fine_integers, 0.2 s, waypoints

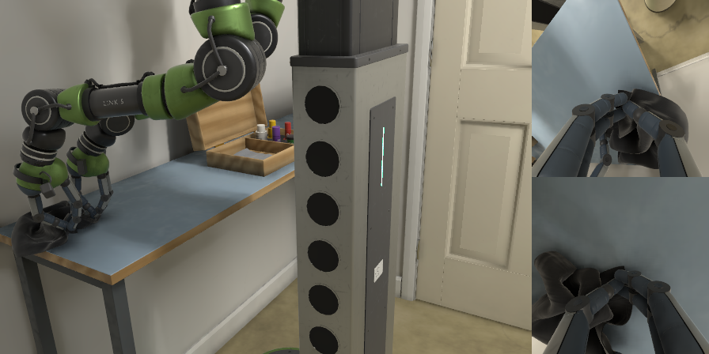R 428 196 17, 2 2 -100, -83 -56 -3, 0, tips 0 -4 145, 12 1 146, -12 1 146. L 351 310 53, -4 -31 -95, 55 79 -28, 0, tips 0 12 145, 12 1 146, -12 1 146. Base. Camera -485 834 443, 53 -78 -33, -83 -55 -4
42795,19575,1718,-27455,14658,-152,0,0,-363,14538,1152,100,14634,-1152,114,14646,35105,31003,5253,8829,29197,-4764,0,0,1169,14488,1152,74,14620,-1151,141,14604,0,0,0

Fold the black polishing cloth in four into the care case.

42457,19098,1448,-27505,14686,-137,0,0,798,13950,1151,-635,14251,-1151,-736,14259,35144,31049,5226,8828,29199,-4772,0,0,-815,13489,1152,1628,13778,-1152,1653,13776,-2,10,0
